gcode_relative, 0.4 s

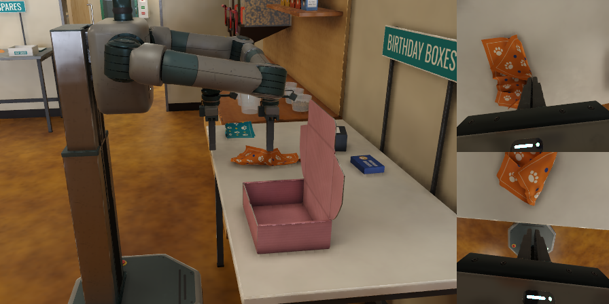R 342 19 883, 0 0 -100, -5 -100 0, 8. L 557 -15 879, -1 -8 -100, -5 -100 8, 2. Base. Camera 254 -1580 1474, 9 93 -36, 100 -10 -1

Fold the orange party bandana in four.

T1 G91 G1 X0.0 Y-0.3 Z0.0 A0.0 B0.0 C0.0 S9.0
T2 G91 G1 X2.5 Y-28.7 Z-28.6 A8.8 B-0.5 C0.0 S5.5
